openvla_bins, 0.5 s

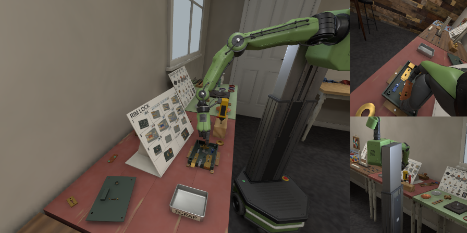R 167 112 841, 19 81 55, -22 58 -78, 37, tips 15 11 124, 15 80 125, 6 45 63, -10 42 56. Base. Camera 550, 3 -89 -45

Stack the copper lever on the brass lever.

126 151 97 119 130 157 58 128 128 128 128 128 128 128 128 128 128 128 128 128 128 128
